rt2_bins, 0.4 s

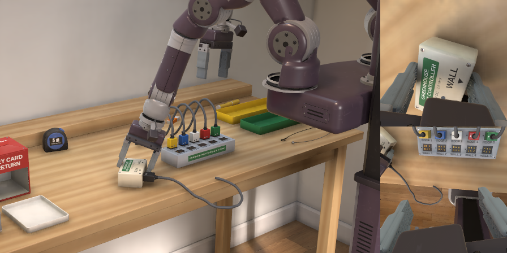R 389 138 270, -4 15 -99, 20 -97 -16, 94. L 424 385 34, 19 28 -94, -66 -67 -33, 71. Camera -885 1323 715, 71 -62 -33, -65 -76 3

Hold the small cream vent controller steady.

0 123 145 116 138 127 138 0 108 126 126 128 129 142 22
